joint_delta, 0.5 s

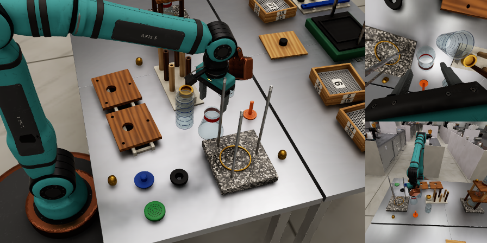R joints 24 -5 116 0 69 -33, 541 -210 138, 0 0 -100, -17 99 0, 70. Base. Camera -37 -847 1008, 39 54 -75, 81 -59 0

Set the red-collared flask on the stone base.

R497511530494456500500
